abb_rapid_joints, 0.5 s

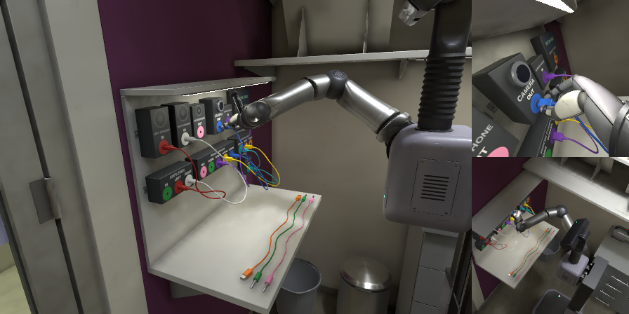R joints 128 22 58 95 57 95 8, 619 -118 353, 92 -5 -38, -8 -99 -7, 4, tips 10 29 104, 14 53 106, 5 37 53, -8 37 46. Torso joints 802. Base. Camera 168 723 534, 42 -86 -30, -90 -43 -4
MoveAbsJ [127.7,22.0,58.4,95.1,56.9,94.9,7.7], vmax, fine, tool0;
g_MoveTo 3.8;
Set_thumb [9.6,28.9,103.8];
Set_index [13.5,53.0,106.0];
Set_middle [5.2,37.5,52.7];
Set_ring [-8.2,36.6,46.3];
Set_torso [801.6];
Set_base [0.0,0.0,0.0];

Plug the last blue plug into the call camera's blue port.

MoveAbsJ [127.0,23.4,58.5,96.0,54.3,92.6,11.9], vmax, fine, tool0;
g_MoveTo 0.0;
Set_thumb [14.9,51.8,94.9];
Set_index [17.5,27.5,94.4];
Set_ring [-8.2,36.5,46.4];
Set_base [0.1,0.1,0.0];
